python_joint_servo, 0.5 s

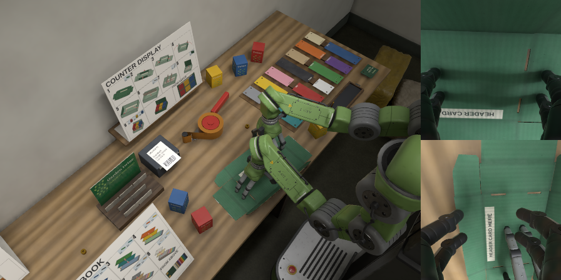R joints -22 -2 56 43 138 129 -14, 480 -22 78, -11 2 -99, -98 18 11, 69, tips 18 -43 147, 18 42 147, -18 42 147, -18 -43 146. L joints -13 -12 33 77 42 -122 -45, 441 113 13, 1 0 -100, 17 99 0, 126, tips 19 74 146, 18 -75 146, -18 -74 146, -18 74 146. Torso joints 777. Base. Camera 169 701 1272, 35 -42 -84, -78 -63 -1
right.servo_j([-0.379, -0.032, 0.974, 0.757, 2.400, 2.244, -0.237])
right.gripper.move(0.069)
right.move_thumb(0.018, -0.043, 0.147)
right.move_index(0.018, 0.042, 0.147)
right.move_middle(-0.018, 0.042, 0.147)
right.move_ring(-0.018, -0.043, 0.146)
left.servo_j([-0.230, -0.202, 0.575, 1.349, 0.729, -2.124, -0.781])
left.gripper.move(0.126)
left.move_thumb(0.019, 0.074, 0.146)
left.move_index(0.018, -0.075, 0.146)
left.move_middle(-0.018, -0.074, 0.146)
left.move_ring(-0.018, 0.074, 0.146)
torso.move(0.777)
base.move(0.000, 0.000, 0.000)

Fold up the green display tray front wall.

right.servo_j([-0.290, 0.496, 0.514, 0.405, 2.565, 2.132, -0.269])
right.move_index(0.018, 0.043, 0.147)
right.move_middle(-0.018, 0.043, 0.147)
left.servo_j([-0.229, -0.204, 0.565, 1.346, 0.723, -2.111, -0.792])
left.move_thumb(0.019, 0.073, 0.147)
left.move_index(0.018, -0.072, 0.147)
